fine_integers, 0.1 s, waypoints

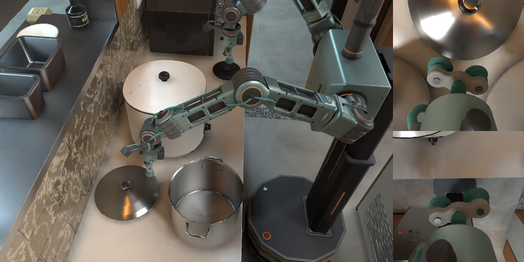R 468 -57 353, 1 0 -100, 24 -97 0, 40. L 718 333 136, 15 4 -99, 29 -96 0, 40. Camera 472 1031 1123, 7 -67 -74, -99 -11 0
46825,-5726,35310,31172,3740,84,4000,71825,33299,13605,-30787,-4485,-2376,4000

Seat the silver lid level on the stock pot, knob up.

46841,-5751,35265,31137,3741,96,4000,71864,33278,13582,-30785,-4463,-2426,4000
